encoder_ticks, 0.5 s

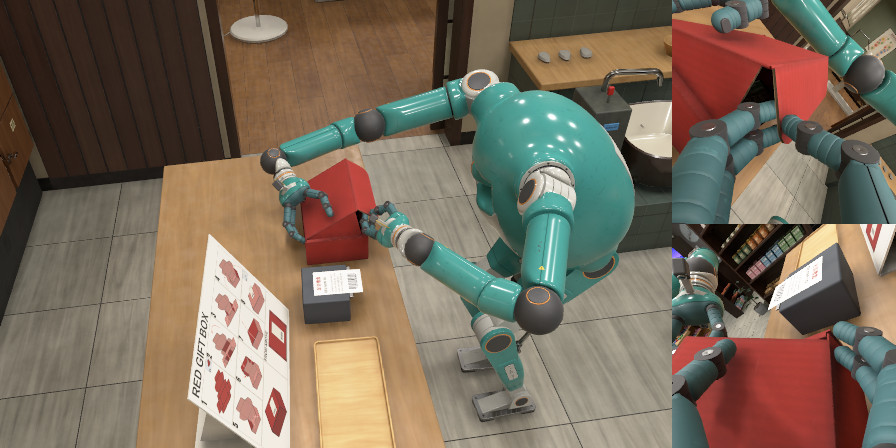R joints 102 28 -49 36 138 -86 39, 605 68 109, -36 90 -26, 79 15 -59, 84, tips 0 -50 146, 12 49 147, -12 52 147. L joints 60 88 -37 131 -52 16 -97, 459 83 133, 31 -91 -28, -66 -41 63, 0, tips 0 6 142, 12 -9 146, -12 -6 145. Torso joints 342. Base. Camera 680 1357 1218, -8 -75 -65, -99 13 -4
3206,2369,1494,2462,3619,1068,2493,84,0,-50,146,12,49,147,-12,52,147,2728,3048,1631,3542,1462,2228,942,0,0,6,142,12,-9,146,-12,-6,145,342,0,0,2048

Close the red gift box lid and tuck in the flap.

3205,2367,1493,2462,3621,1063,2499,68,0,-50,145,12,50,147,-12,38,146,2781,3060,1588,3535,1444,2235,992,0,0,-18,127,12,17,130,-12,14,133,342,0,0,2048
